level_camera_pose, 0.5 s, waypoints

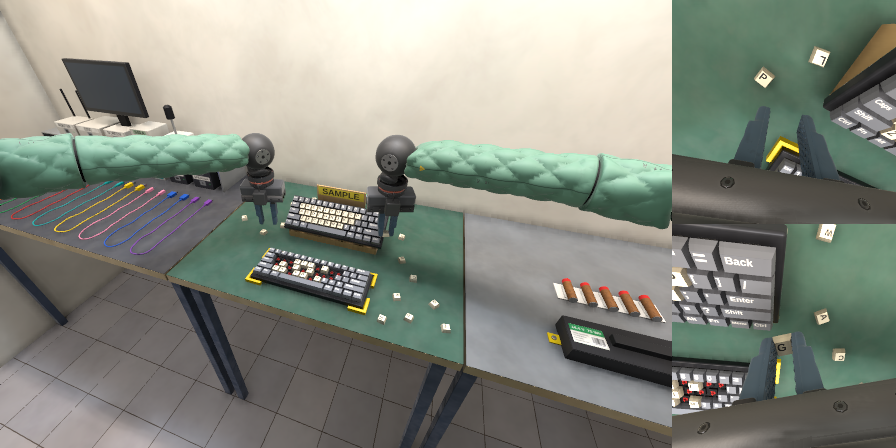R 130 473 601, 0 100 0, 100 0 0, 16. L -197 502 690, 0 100 -1, 100 0 -4, 28. Camera 570, 0 60 80, 100 0 0
R533618400500600500600500500016 L451626423500600499600500496028

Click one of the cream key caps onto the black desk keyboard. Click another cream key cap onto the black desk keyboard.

R499622386500600500598500481000 L456628456500600500598500518028
